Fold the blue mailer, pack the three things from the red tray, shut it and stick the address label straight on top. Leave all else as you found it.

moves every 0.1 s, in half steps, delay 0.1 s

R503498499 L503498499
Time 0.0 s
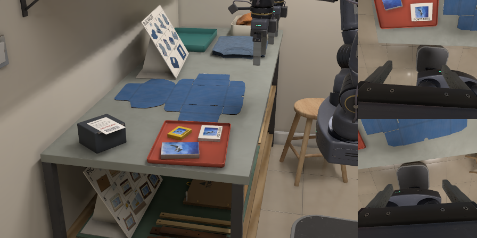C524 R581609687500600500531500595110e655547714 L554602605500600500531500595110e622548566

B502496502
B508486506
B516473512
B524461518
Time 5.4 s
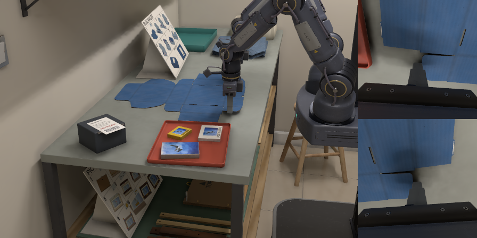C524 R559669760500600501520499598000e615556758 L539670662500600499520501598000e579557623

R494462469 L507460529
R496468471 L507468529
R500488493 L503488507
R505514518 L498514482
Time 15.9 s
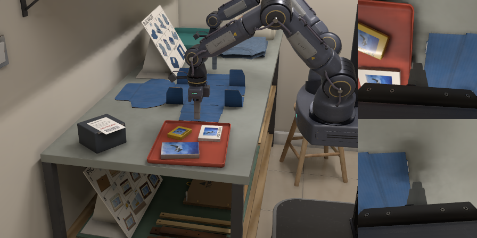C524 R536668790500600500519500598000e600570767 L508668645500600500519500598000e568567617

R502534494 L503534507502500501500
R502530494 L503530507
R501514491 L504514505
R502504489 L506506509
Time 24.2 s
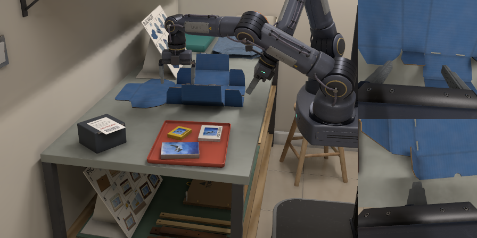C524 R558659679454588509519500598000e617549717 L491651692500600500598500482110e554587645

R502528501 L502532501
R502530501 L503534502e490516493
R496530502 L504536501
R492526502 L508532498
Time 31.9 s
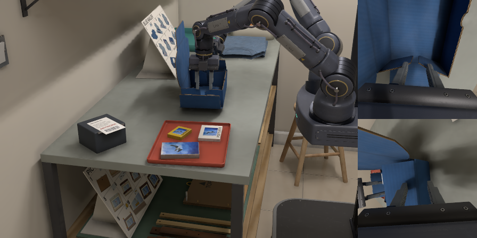C524 R521653749456570444514567573044e609565770 L517656689500600500598500482040e563571631

R498522482541508504500
R500528490542506502500
R502528494546506500500
R501532496549504500500
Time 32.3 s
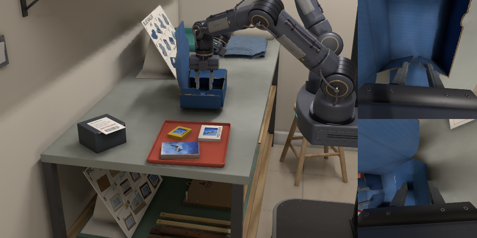C524 R521656745450581469517544588044e610558759 L517656689500600500598500482040e563571631

R502536497549502500500
R503544502547500498500
R503546507543500498500
R502532508528502498500
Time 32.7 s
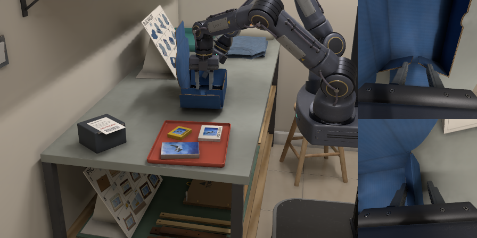C524 R521663744450587498518512598044e604555739 L517656689500600500598500482040e563571631

R503518509
hold
hold
hold
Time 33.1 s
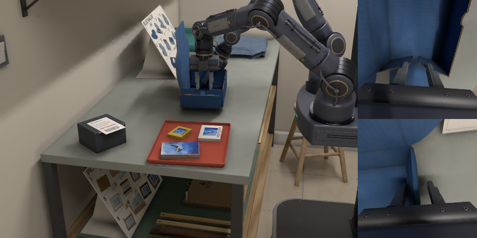C524 R520667744450586509519501598044e600557729 L517656689500600500598500482040e563571631

hold
R506506516501500498460
R506506526501500498460
R506508523501502498460
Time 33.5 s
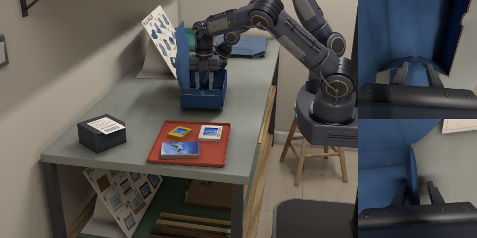C524 R521667744450586509519501598045e600557729 L517656689500600500598500482040e563571631

R503506514
R503506507
R501504506501500498468
R502504504
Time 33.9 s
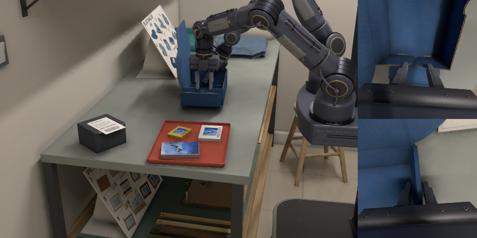C524 R521668747451586509519500598019e600557731 L517656689500600500598500482040e563571631

R499504497
hold
hold
hold
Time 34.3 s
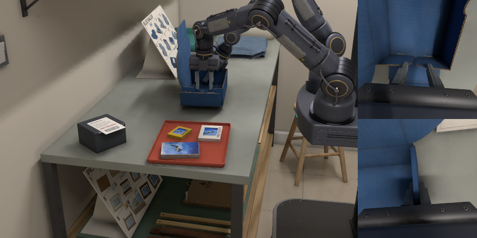C524 R522668748451587509518500598008e600557732 L517656689500600500598500482040e563571631

hold
hold
R497508498502502508508 L503510499500500500503
R496510499501502516500
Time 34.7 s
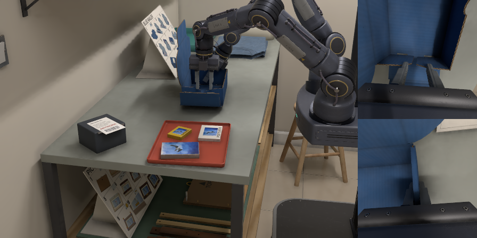C524 R522668748451587509518500598008e600557732 L517656689500600500598500482040e563571631

R496514499504502522500
R496518499504502522508 L504504498
R496520499505502521500 L501474496
R498524499505500518500 L500438493498498499500
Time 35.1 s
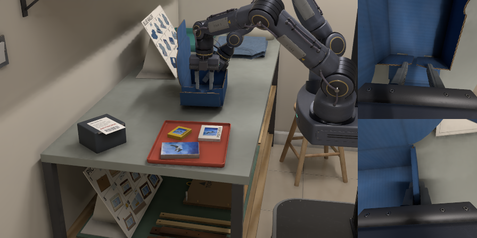C524 R521668748444582511519500598010e600557733 L517656689500600501598501482043e563571631

R501526498503500514500 L496414488501484498500
R501528498 L493420478503466495500
L488442465506440492500
L485466458507420490500
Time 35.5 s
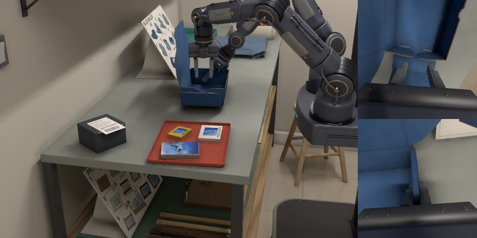C524 R520668748441580511519500598010e600557734 L516641686501600502600499494043e567567629

L484484455508410488500
L484490455508408488500
L486496454509410487500
L483498450510408485500
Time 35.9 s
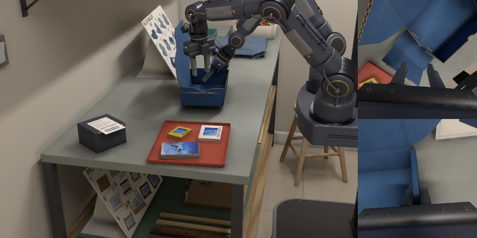C524 R520668748441580511519500598009e600557734 L513636677506599510584490554043e570564624

R503522499503502507500 L480504440513410485500
R504518498501502503500 L479512432519418484500
R506514499499502494500 L479528418530444484500
R506508499500500490500 L481546412538470487500e493528418
